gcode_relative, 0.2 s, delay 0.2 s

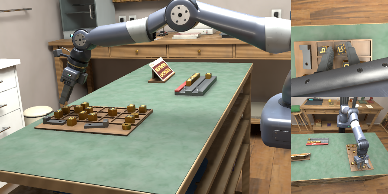R 829 138 918, 41 14 -90, 34 -94 1, 30. Base. Camera 13 1096 1243, 45 -86 -26, -89 -45 -6

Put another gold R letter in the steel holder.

G4 P0
